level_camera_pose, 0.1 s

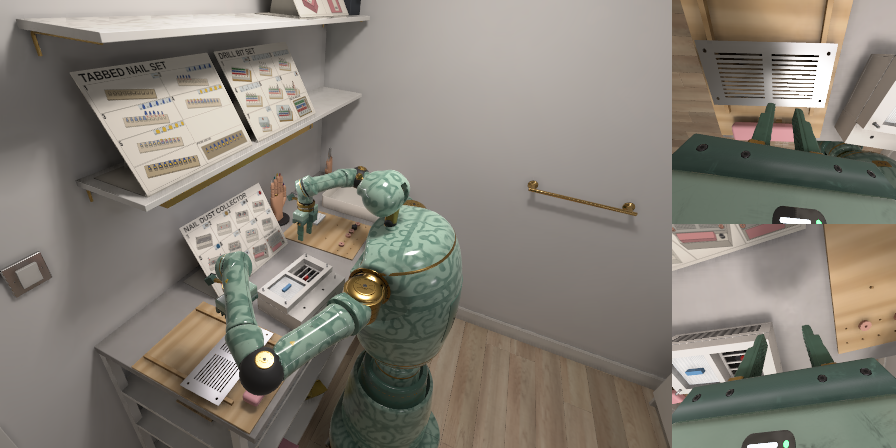R -68 822 1169, -1 100 -1, 48 1 88, 50. L -223 823 704, 0 100 -1, 59 1 81, 25. Base. Camera 971, 4 55 84, 100 -7 0
R483706542499600499548501588050 L444706426500600499559501581025 B500500500

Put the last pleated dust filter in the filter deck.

R486708556500600500547500588050
